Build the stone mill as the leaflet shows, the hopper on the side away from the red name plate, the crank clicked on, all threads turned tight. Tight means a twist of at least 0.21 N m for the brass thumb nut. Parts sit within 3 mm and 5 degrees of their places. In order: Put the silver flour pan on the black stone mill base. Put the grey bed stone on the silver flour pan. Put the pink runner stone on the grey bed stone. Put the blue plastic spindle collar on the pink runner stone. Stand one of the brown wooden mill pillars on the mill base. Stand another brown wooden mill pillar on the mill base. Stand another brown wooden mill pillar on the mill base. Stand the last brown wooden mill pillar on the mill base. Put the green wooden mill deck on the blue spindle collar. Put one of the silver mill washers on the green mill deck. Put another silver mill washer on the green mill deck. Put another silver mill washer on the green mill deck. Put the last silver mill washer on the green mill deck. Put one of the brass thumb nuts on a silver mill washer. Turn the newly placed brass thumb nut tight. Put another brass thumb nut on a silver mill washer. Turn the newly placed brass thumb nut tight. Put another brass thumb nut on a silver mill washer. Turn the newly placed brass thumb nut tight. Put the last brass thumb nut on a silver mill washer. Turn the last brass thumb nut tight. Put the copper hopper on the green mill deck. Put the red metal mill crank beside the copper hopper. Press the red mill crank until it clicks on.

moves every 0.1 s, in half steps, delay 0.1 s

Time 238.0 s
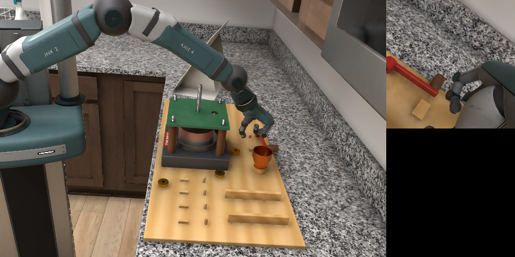C529 R559645494492599514600508498013t525515622i520546593m505540564e456551469

R500510500t500497501i499498498
Rt500497501i499498498
R500500500t500497501i499498498
Rt500497501i500498498
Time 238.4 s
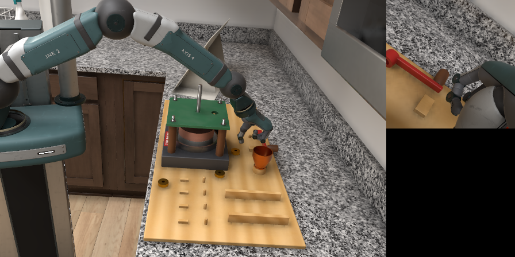C529 R559648494492599514600508498016t524511623i519543591m505540564e457552469

Rt500496501i500498498
Rt500496501i500498498
Rt499495500i500498497
Rt497494500
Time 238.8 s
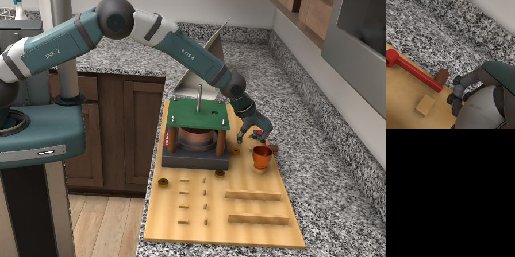C529 R558648494492599514600508498019t524507624i519541589m505540564e457552469

Ri500499498
Rt499496500i500499498
R499502496t500497500i500499498
R497506492500502500500t499498500i500499497
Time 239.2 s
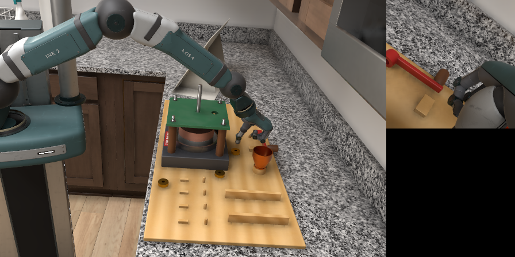C529 R558648494492599514600508498025t522499624i519539586m505540564e457552469

R497508492t498498500
R497508492t498498500i500499498
R497510492t500499500i500499498
R499508492500502502500t500499500i500499497
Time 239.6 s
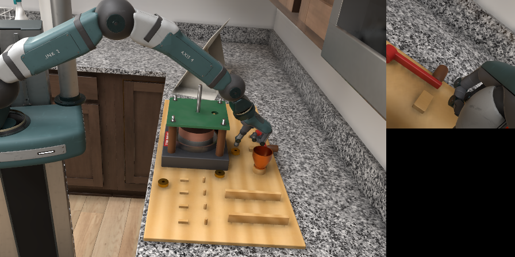C529 R558649492492599514600508497027t520497624i519539583m505540564e457552468

R499504494t500499500
Rt498497499i501499497
hold
Rt499497499i501499497
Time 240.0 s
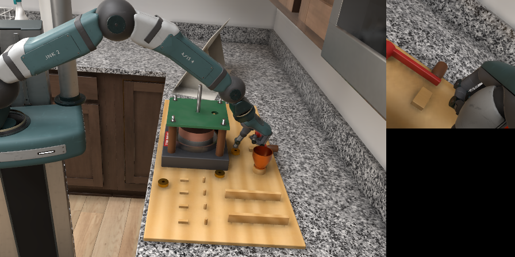C529 R558651491492599515600509496029t519495624i519537580m505540564e458553468

R500500500t499497499
R503504504500498498500t500498500i500499498
R505508507t501501500i500499497
R503512506t502503501
R500512502t501502501i500499498
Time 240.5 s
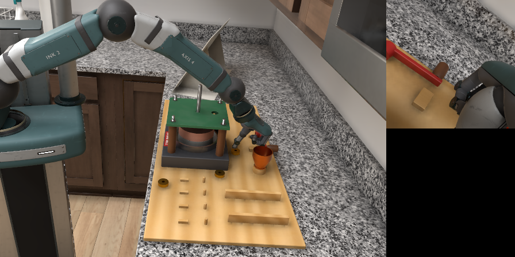C529 R558651492492599514600508497031t519492623i520536577m505540564e458554468

R500508500t498498500i500499498
Ri500499497
Rt499498500
Rt501500500
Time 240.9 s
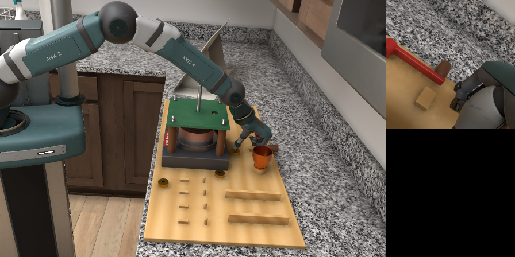C529 R559653492492599514600508497031t518492624i520535573m505540564e459555469

Rt501501500i500500498
R502500502t498499500
R503502504t497497499i500501499
R503504504i500501499
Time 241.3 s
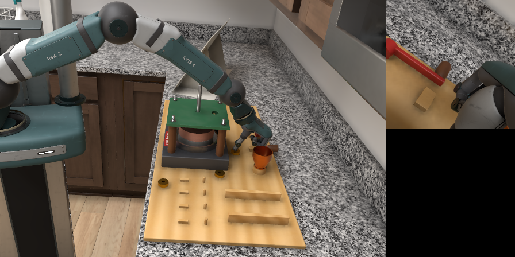C529 R559653493492599514600508497031t518491624i520535571m505540564e459555469

R500504502t498500500
R500504500t501504501
Rt502505501i500501499
Rt501500500
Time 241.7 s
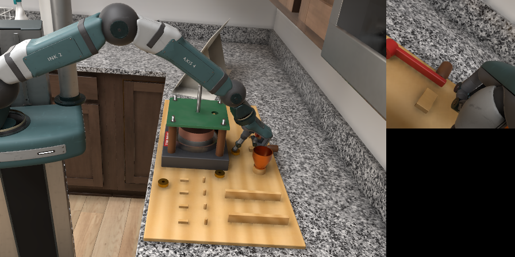C529 R559654493492599514600508497033t516490624i520536570m505540564e459556469

Rt500497499
Rt501497499i500501499
R506502497t501497499
R512502496
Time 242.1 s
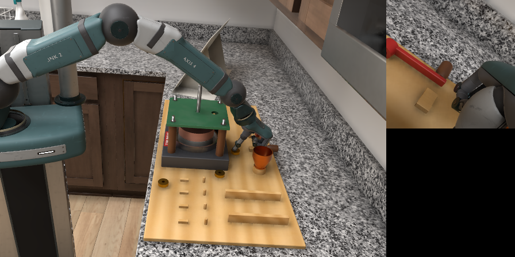C529 R559654493492599514600508497035t517489623i520537569m505540564e459556469

R519502495t501501501i500501499
R525500492500502500500t502505502
R527500492t502508502
R527500492t497507502i500501499
